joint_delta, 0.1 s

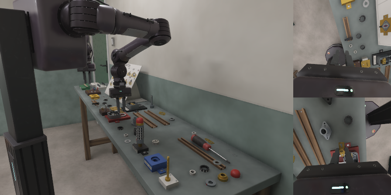R joints 84 15 -112 105 -71 -11 115, 349 -33 70, -1 -5 -100, -90 43 -1, 18. L joints 97 80 -107 117 -80 -4 -4, 381 362 171, 0 0 -100, 77 -64 0, 18. Torso joints 850. Base. Camera -292 -858 411, 69 68 -26, 70 -71 -1

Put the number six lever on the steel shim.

R487418516438490513484495 L500499500501500500501500 B500500500
